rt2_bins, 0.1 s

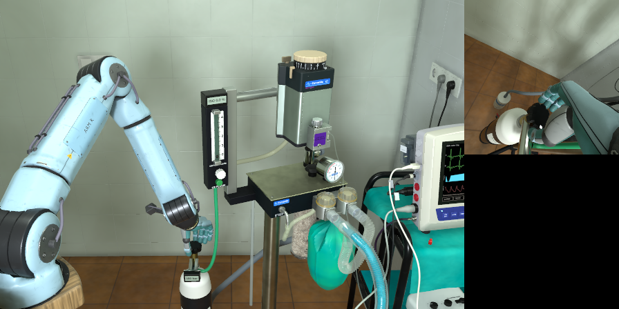R 705 74 910, 0 0 -100, 89 45 0, 50, tips 15 14 125, 21 81 126, 4 77 126, -12 77 122, -28 79 110. Camera -8 -804 1767, 64 63 -44, 70 -71 0

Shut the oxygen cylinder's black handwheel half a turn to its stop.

0 128 128 128 128 128 128 136 128 129 128 128 126 128 128 128 128 128 127 128 128 127 128
